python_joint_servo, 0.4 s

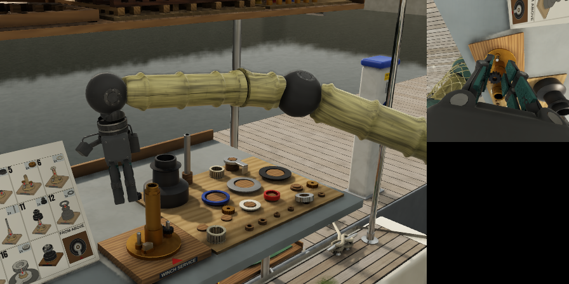R joints 108 -6 82 49 -68 -100 -164, 842 225 187, -9 -7 -99, 63 -78 0, 27. Torso joints 551. Camera 210 1055 684, 42 -84 -34, -89 -45 1
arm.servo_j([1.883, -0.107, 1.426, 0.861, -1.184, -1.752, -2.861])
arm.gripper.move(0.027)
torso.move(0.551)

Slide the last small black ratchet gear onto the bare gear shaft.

arm.servo_j([1.831, -0.085, 1.374, 0.931, -1.193, -1.663, -2.833])
arm.gripper.move(0.021)
